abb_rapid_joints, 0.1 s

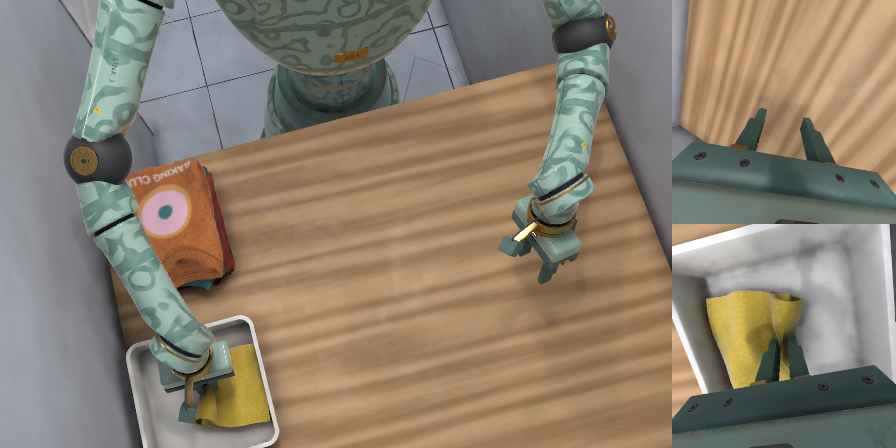R joints 63 37 -75 52 83 -68 37, 600 -381 40, 26 -6 -96, -1 -100 6, 13. L joints 42 25 -37 91 67 -109 -12, 558 200 129, 34 -5 -94, -93 -18 -33, 49. Torso joints 394. Base. Camera 703 -166 1302, -24 6 -97, 26 96 -1
T_ROB_R: MoveAbsJ [62.8,37.4,-74.6,52.4,82.9,-68.0,37.0], vmax, fine, tool0;
T_ROB_R: g_MoveTo 12.8;
T_ROB_L: MoveAbsJ [42.5,24.7,-36.9,90.6,67.5,-108.6,-11.6], vmax, fine, tool0;
T_ROB_L: g_MoveTo 48.8;
Set_torso [394.1];
Set_base [0.0,0.0,0.0];

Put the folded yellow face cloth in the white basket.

T_ROB_R: MoveAbsJ [62.7,38.1,-74.3,52.4,83.1,-67.7,36.1], vmax, fine, tool0;
T_ROB_R: g_MoveTo 32.9;
Set_base [0.0,-0.1,0.0];
